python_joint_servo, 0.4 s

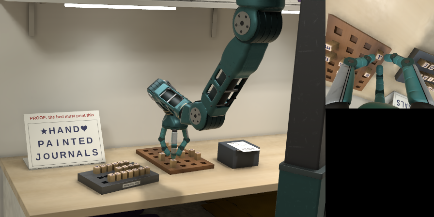R joints 20 26 78 -41 -104 -95, 464 -219 70, 0 0 -100, 44 90 0, 25, tips 0 -21 153, 18 10 153, -18 10 152. Torso joints 751. Base. Camera -545 1348 649, 55 -81 -22, -82 -57 5
arm.servo_j([0.357, 0.452, 1.353, -0.724, -1.812, -1.654])
arm.gripper.move(0.025)
arm.move_thumb(0.000, -0.021, 0.153)
arm.move_index(0.018, 0.010, 0.153)
arm.move_middle(-0.018, 0.010, 0.152)
torso.move(0.751)
base.move(0.000, 0.000, 0.000)

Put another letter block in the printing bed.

arm.servo_j([0.356, 0.448, 1.276, -0.713, -1.751, -1.599])
arm.move_index(0.018, 0.011, 0.153)
arm.move_middle(-0.018, 0.010, 0.153)
